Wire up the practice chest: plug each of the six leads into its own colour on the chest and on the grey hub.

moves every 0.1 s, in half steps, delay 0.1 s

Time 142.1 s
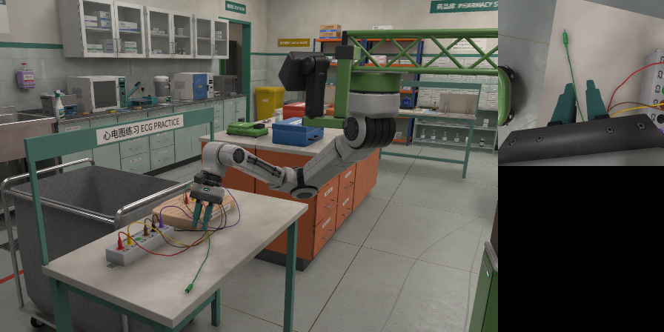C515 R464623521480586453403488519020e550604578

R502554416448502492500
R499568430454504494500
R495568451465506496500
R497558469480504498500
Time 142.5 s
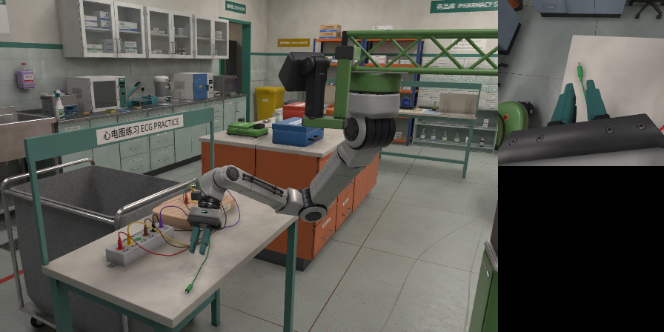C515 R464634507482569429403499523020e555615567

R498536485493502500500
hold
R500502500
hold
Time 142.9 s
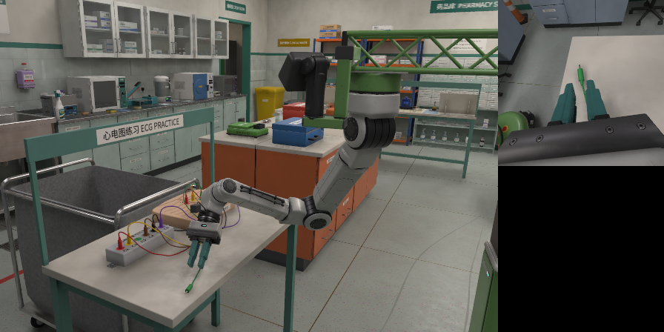C515 R464640504482564426403500524020e558620561

hold
R497516483
R494530468
R493536462
R493532469e498506485
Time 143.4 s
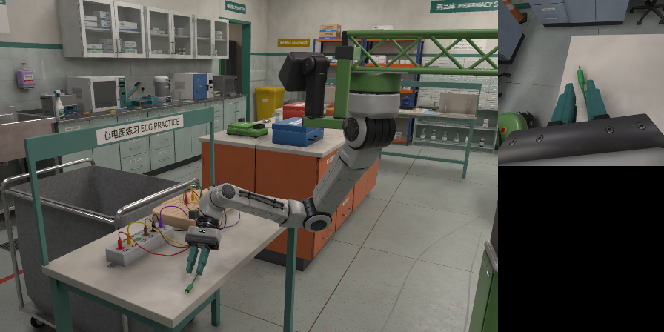C515 R463644500482565426403500524020e558621559

R495528480e499504491
R498520489e501504494
R500510496e502502496
Re503500498
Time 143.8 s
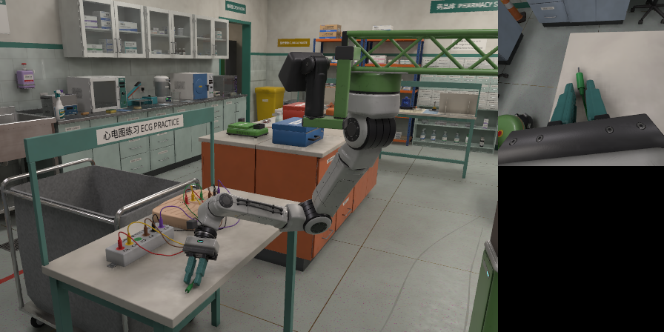C515 R462650497482564426403500524020e557622556

hold
R499502498500500500480
hold
hold
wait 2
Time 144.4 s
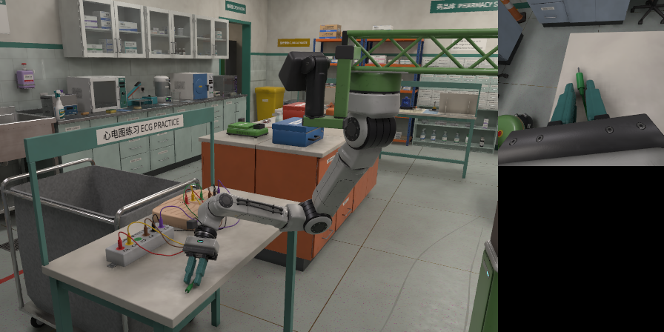C515 R462649497482564426403500524012e557622556

hold
hold
hold
R501480506
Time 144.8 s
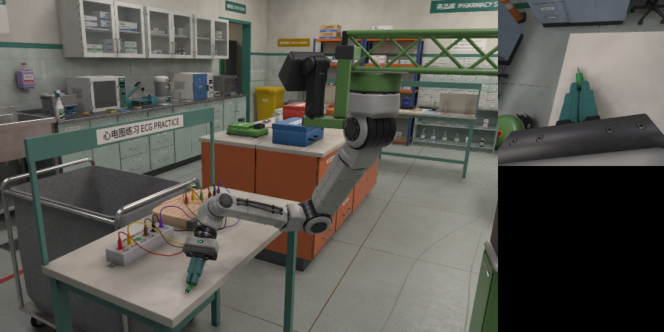C515 R462649496482564426403500524005e557622556

R500454514503500501500
R491424527515494505500e468466543
R482410532528488506500e440442563
R472402539538484507500e417418568
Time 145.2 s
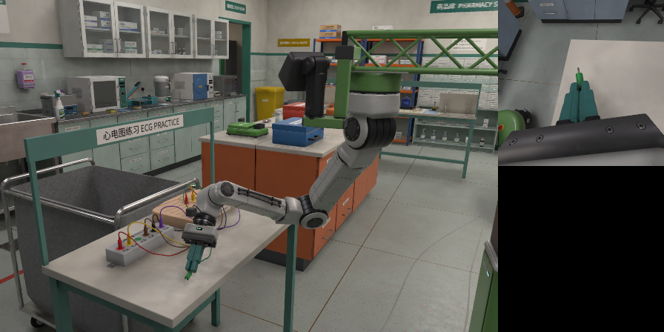C515 R461639500482569430402496522005e554619560

R465400543543480509500e406404561
R456404551549480510500e402392551
R448414556549480510500e407388536
R440428559549480510500e415388522
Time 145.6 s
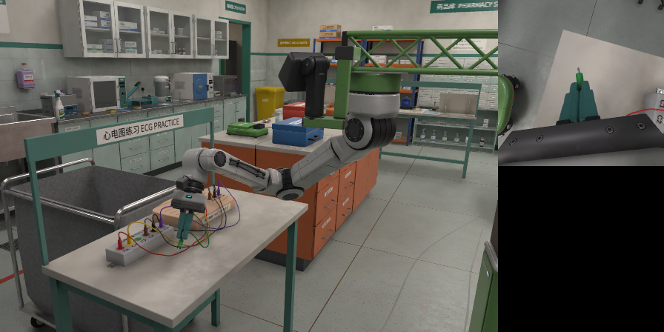C515 R451616512485589457401485502005e531593575

R433442563549480510500e426394510
R430460565549480510500e435408498
R428474566549478510500e444418490
R427484564549478510500e452430483
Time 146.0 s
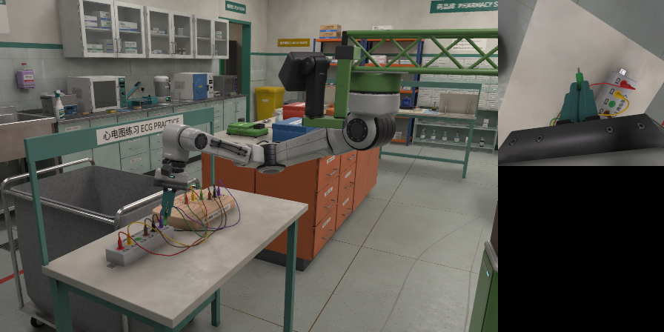C515 R439608523484597484403481484005e520577576

R427488564549480510500e457440477
R426492563550480512500e463450474
R426494563550480512500e467454473
R429496563550480512500e470464471
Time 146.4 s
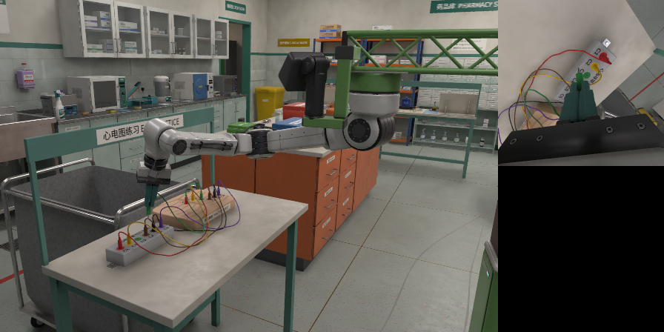C515 R423605536477596516408484463005e510564571

R431502559550478512500e475472471
R438522552549478510500e478490469
R448548544546480509500e485512469
R468580525533486508500e495538473
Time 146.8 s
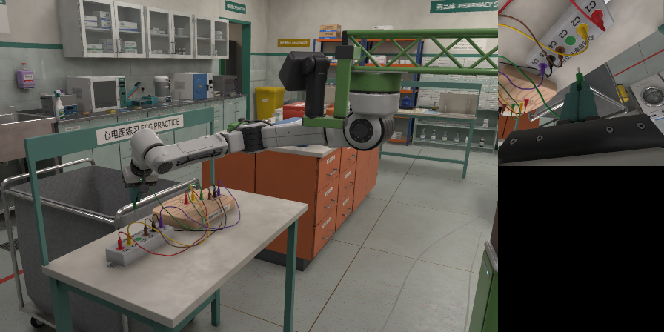C515 R409607548467584544416495446005e504557565

R490598506518492506500e504550481
R508592495507496503500e507548489
R520568490503498501500
R525540487
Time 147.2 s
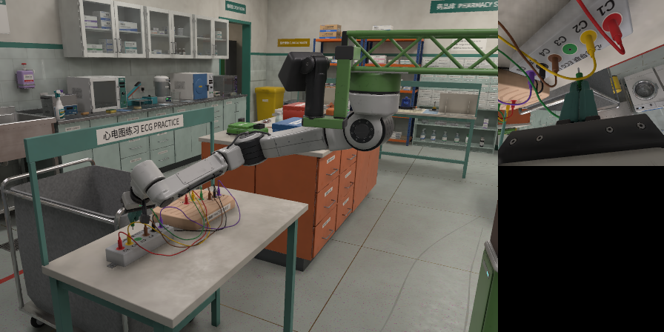C515 R407624550461576552419499441005e504566560

R525522487
R515508490
hold
hold
